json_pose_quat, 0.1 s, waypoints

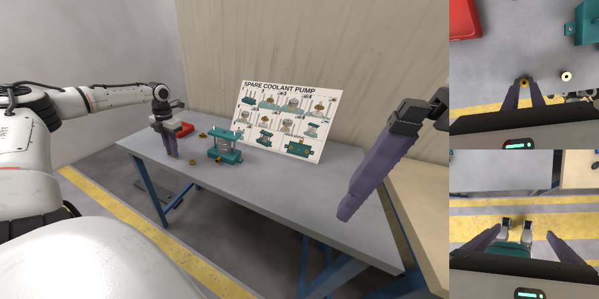R 318 -61 242, 0 0 -100, 0 -100 0, 128. L 407 570 17, -1 0 -100, 16 -99 0, 24. Base. Camera 139 56 407, 64 52 -57, 63 -78 0
{"right": {"position": [0.318, -0.061, 0.242], "rotation": [0.000, -1.000, 0.000, 0.000], "gripper": 0.128}, "left": {"position": [0.407, 0.570, 0.017], "rotation": [0.000, 0.997, 0.078, -0.003], "gripper": 0.024}, "base": [0.000, 0.000, 0.000]}

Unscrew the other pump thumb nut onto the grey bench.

{"left": {"rotation": [0.000, 0.997, 0.080, -0.002], "gripper": 0.042}}
